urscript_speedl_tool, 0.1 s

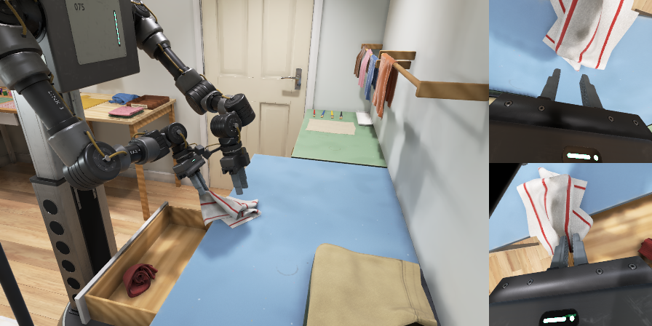R -137 530 918, 45 87 -19, -37 0 -93, 10. L -7 502 885, 23 97 -12, 35 3 94, 36. Base. Camera 1410, 0 42 91, 100 0 0

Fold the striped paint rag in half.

speedl(in_tool([0.002, -0.001, 0.003, 0.00, 0.00, 0.00]), a=5) # right
rq_move(242) # right
speedl(in_tool([-0.012, 0.080, -0.031, 0.11, -0.07, -0.15]), a=5) # left
rq_move(167) # left
set_base([0.000, 0.000, 0.00])
